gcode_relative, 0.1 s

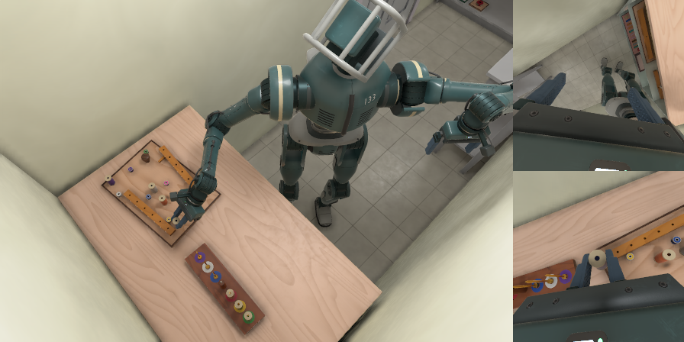R 378 -591 145, 38 -58 -72, -84 -55 0, 26. L 289 279 455, 0 0 -100, 0 -100 0, 110. Base. Camera 828 -302 1421, -45 0 -89, 3 100 -1

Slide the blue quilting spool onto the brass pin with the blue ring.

T1 G91 G1 X18.9 Y14.1 Z3.3 A0.1 B-0.2 C1.8 S22.3
